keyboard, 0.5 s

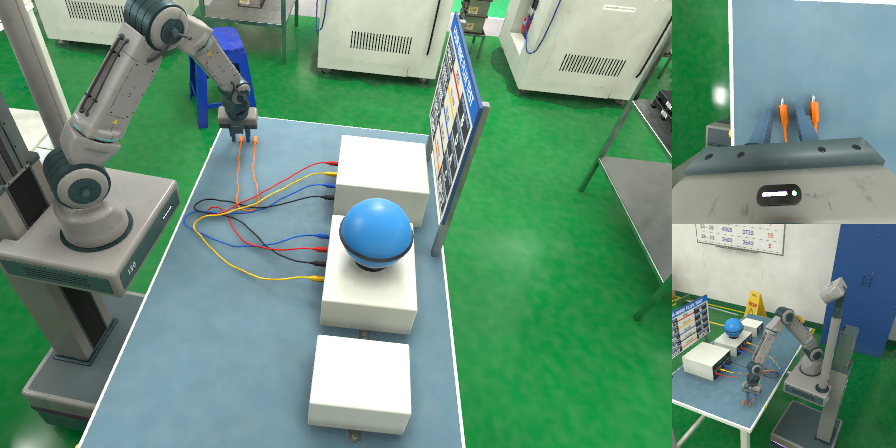R -232 887 1249, -2 95 31, 100 0 6, 32. Base. Camera 904, 5 71 71, 100 -7 0

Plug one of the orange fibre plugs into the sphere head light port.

> r6 x32
